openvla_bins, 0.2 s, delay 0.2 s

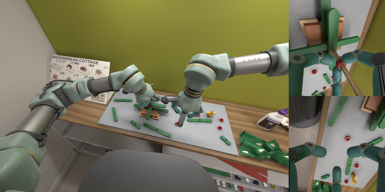R 161 92 504, 0 69 72, 46 -64 61, 42, tips 0 -29 132, 25 14 132, -25 15 133. L 32 23 615, 33 35 87, -33 -83 46, 18, tips 0 19 133, 12 -7 131, -16 -9 133. Base. Camera 567, 0 -69 -72

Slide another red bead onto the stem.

128 128 128 128 128 128 76 128 128 128 128 128 128 128 128 128 128 130 131 128 128 128 5 128 128 128 128 128 128 128 128 128 128 128 128
